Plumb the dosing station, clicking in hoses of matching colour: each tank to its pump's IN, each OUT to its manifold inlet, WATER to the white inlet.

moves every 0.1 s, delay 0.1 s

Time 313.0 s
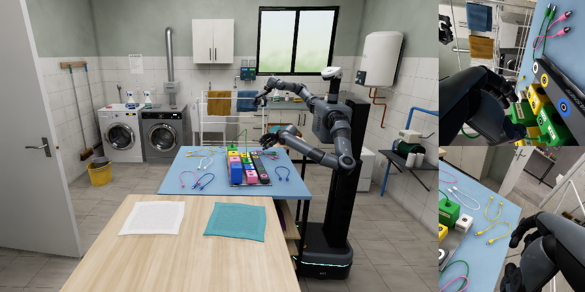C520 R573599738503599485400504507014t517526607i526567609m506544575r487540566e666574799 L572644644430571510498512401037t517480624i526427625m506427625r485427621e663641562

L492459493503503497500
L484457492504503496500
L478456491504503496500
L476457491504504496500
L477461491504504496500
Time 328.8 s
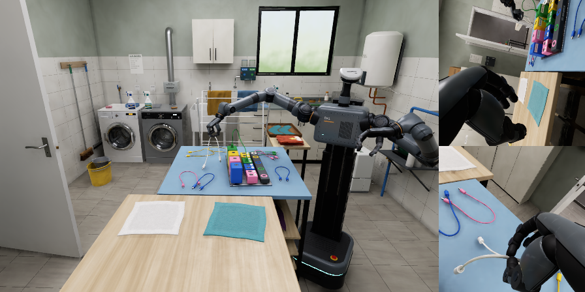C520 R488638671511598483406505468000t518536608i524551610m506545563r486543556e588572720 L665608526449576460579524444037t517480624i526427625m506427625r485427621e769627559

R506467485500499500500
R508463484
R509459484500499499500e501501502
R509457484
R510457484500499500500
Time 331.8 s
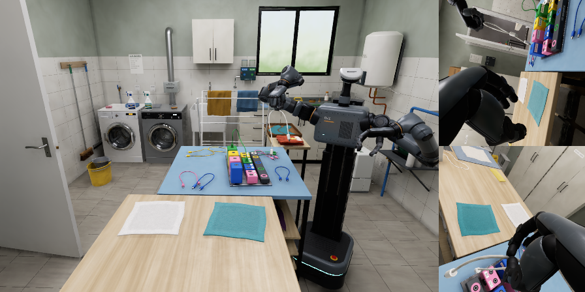C520 R579576595505600495419501441000t518537608i524551610m506545564r486543556e577568693 L665608526449576460579524444037t517480624i526427625m506427625r485427621e769627559

R524500482501497500500
R520499485500498500500t502514492i499486490e500495481
R516499488500498500500t501510495i499490493m500500499
R512500492t500508496i499492495
R508501494500499500500
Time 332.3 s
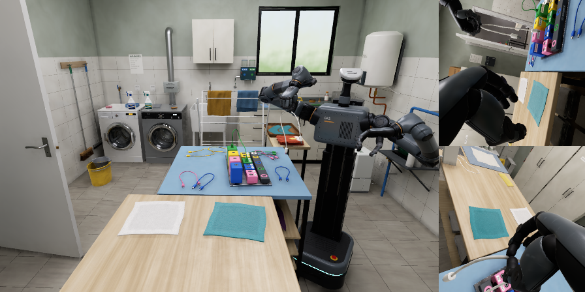C520 R591576586504600496422501438000t518537608i524551610m506545564r486543556e576567680 L665608526449576460579524444037t517480624i526427625m506427625r485427621e769628558

R504500497
hold
hold
hold
hold
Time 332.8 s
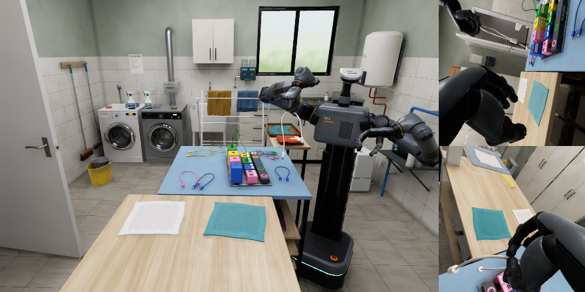C520 R594576584504600496422501437000t518536608i524551610m506545563r486543556e576566678 L665608526449576460579524444037t517480624i526427625m506427625r485427621e769628558

hold
hold
hold
hold
B500500497
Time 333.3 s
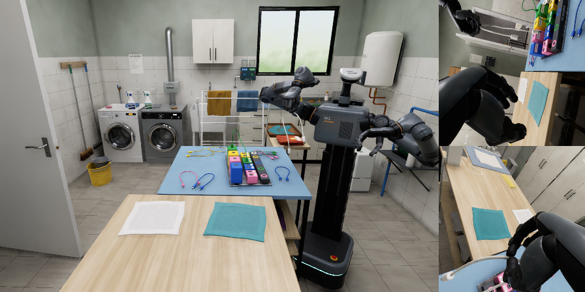C520 R594576584504600496422501437000t518536608i524551610m506545563r486543556e576566678 L665608526449576460579524444037t517480624i526427625m506427625r485427621e769628558

B499500488
B497500474
B496500460
R499499503 L498499503 B496500450
R498499503 B495500442
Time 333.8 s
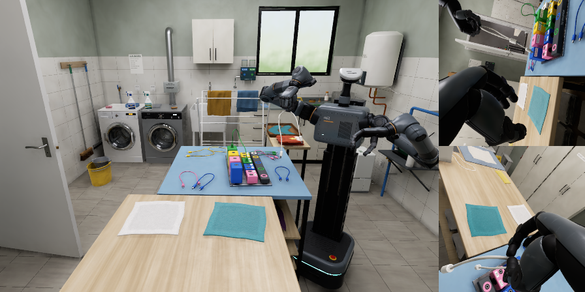C520 R589576592504600496418501442000t518536608i524551610m506545563r486543556e577566687 L656608529446576464575524439037t517480624i526427625m506427625r485427621e762628555

R499500502 L498500501 B494500435
B493500429
B493501424
B493501422
R500500501500501500500 B493501423
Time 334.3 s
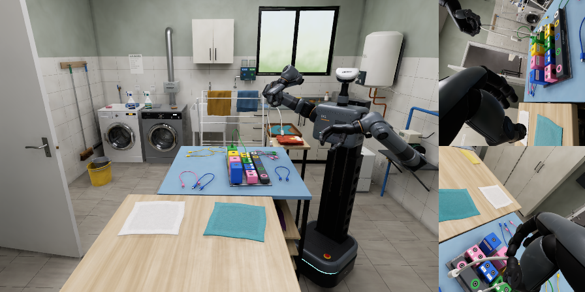C520 R577576624503600495407501464000t518536608i524551610m506545563r486543556e589566720 L626608547439576478558524422037t517480624i526427625m506427625r485427621e735627545

B493501427
B493500431
B494500438
B495500446
B496500456
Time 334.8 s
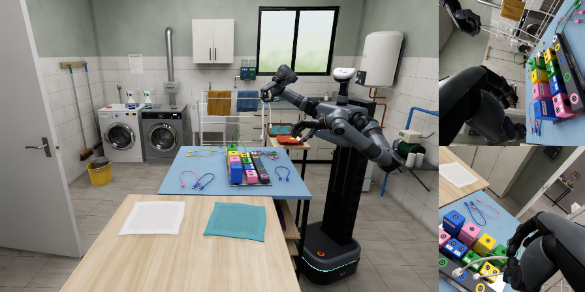C520 R573576662501600495400501492000t518536608i524551610m506545563r486543556e611566750 L600608574435576495535524409037t517480624i526427625m506427625r485427621e704627543

L500500499 B497500467
R500500498 L501500498 B498500479
R500499498501499500500 B499500491
R500499497 L501500498 B500500498
B500500499
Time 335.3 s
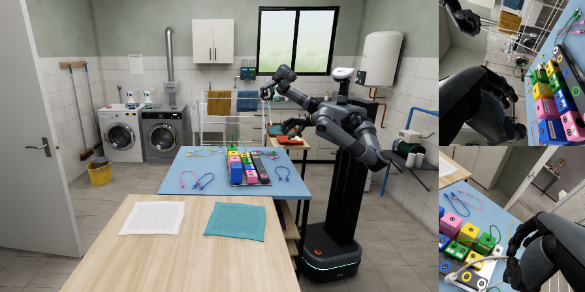C520 R575576678501600495400501502000t518536608i524551610m506545563r486543556e622566760 L591608587435576502525524406037t517480624i526427625m506427625r485427621e692627544

B500500497
B499500494
B499500492
B499500490
B499500489
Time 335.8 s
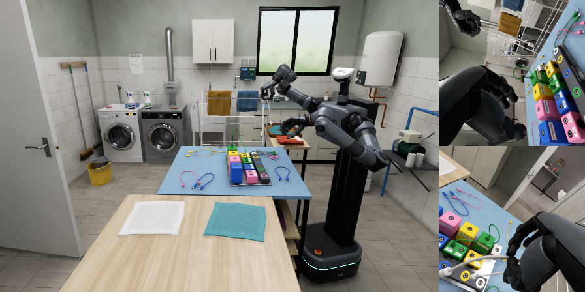C520 R575576679501600495400501503000t518536608i524551610m506545563r486543556e623566761 L590608588435576503523524406037t517480624i526427625m506427625r485427621e691627545

R500500500 B499500488
B499500487
B499500486
B499500485
B498500484
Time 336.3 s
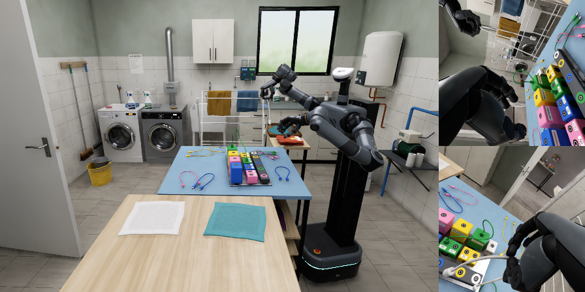C520 R576576685500600495400501508000t518536608i524551610m506545563r486543556e628566765 L587608594435576506519524405037t517480624i526427625m506427625r485427621e685627546

B498500483
B498500483
B499500483
B499500483
B498500482
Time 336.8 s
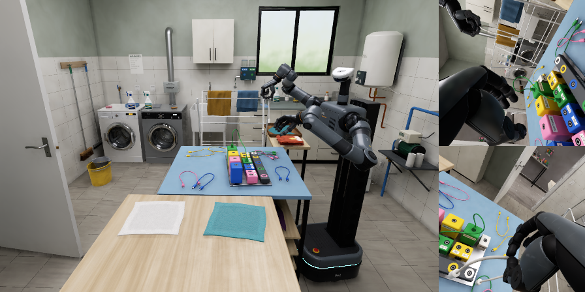C520 R578576694500600495401501514000t518536608i524551610m506545563r486543556e635566770 L584608602436576510513524404037t517480624i526427625m506427625r485427621e678627548

B498500482
B498500483
B499500484
B499500484
B499500485
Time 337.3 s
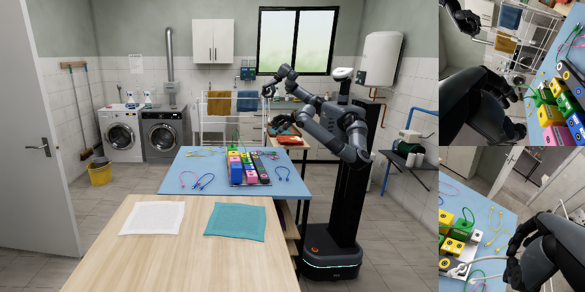C520 R581576702500600495402501521000t518536608i524551610m506545563r486543556e643566775 L581608610437576514507524403037t517480624i526427625m506427625r485427621e671627550

B498500486
B498500487
B499500488
B499500489
B499500491
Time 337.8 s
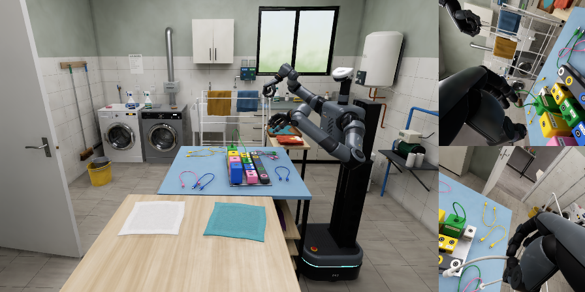C520 R584576709499600495403501526000t518536608i524551610m506545563r486543556e649566779 L578608617438576518501524403037t517480624i526427625m506427625r485427621e666627552

B500500493
B500500495
B499500496
B499500497
hold
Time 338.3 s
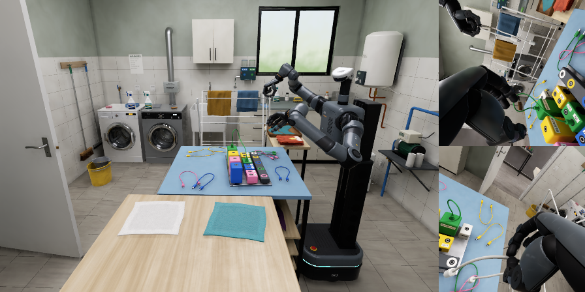C520 R585576712499600495404501528000t518536608i524551610m506545563r486543556e652566780 L577608621438576519499524403037t517480624i526427625m506427625r485427621e663627554

hold
B500500499
B500500497
B500500495
B500500494
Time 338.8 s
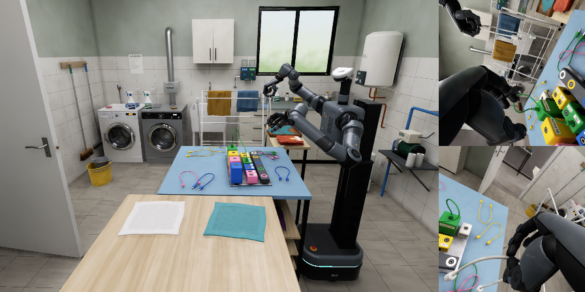C520 R585576713499600495404501529000t518536608i524551610m506545563r486543556e653566780 L577608621438576520498524403037t517480624i526427625m506427625r485427621e662627554

B499500494
B499500493
B499500492
B500500492
B499500492
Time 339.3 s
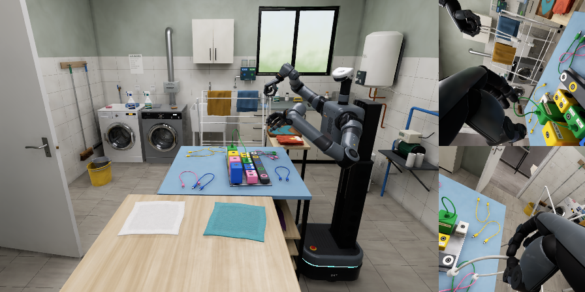C520 R587576716499600495405501531000t518536608i524551610m506545563r486543556e656566782 L576608625439576521496524403037t517480624i526427625m506427625r485427621e660627555

B499500492
B499500491
B500500491
B499500492
B499500493
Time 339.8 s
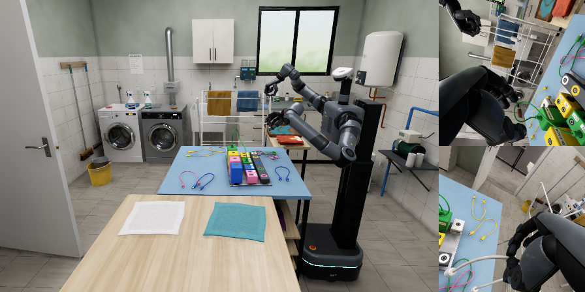C520 R589576720499600495406501534000t518536608i524551610m506545563r486543556e660566784 L575608629439576523493524403037t517480624i526427625m506427625r485427621e657627557

B499500494
B500500494
B500500495
B500500496
B499500497
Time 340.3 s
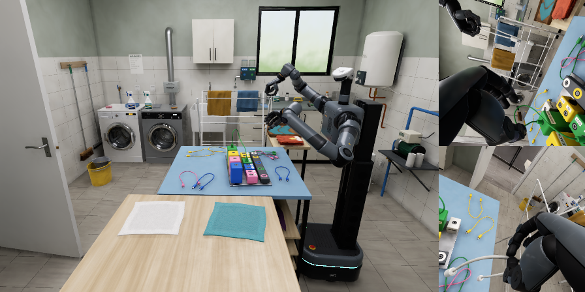C520 R590576723499600495407501536000t518536608i524551610m506545563r486543556e663566785 L575608632440576525491524403037t517480624i526427625m506427625r485427621e654627558

hold
hold
hold
hold
hold
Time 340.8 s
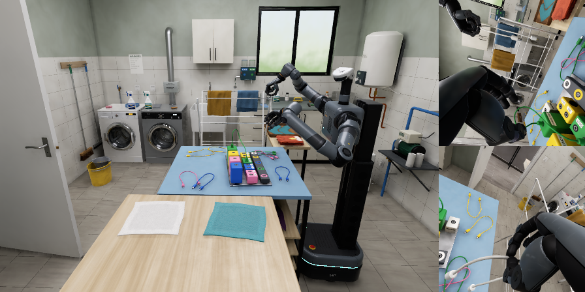C520 R591576724499600495407501537000t518536608i524551610m506545563r486543556e664566785 L575608633440576525490524403037t517480624i526427625m506427625r485427621e654627558

hold
hold
R500500498 L504504506
R500501495 L507509514
R499502491500499500500 L512517525500499500500
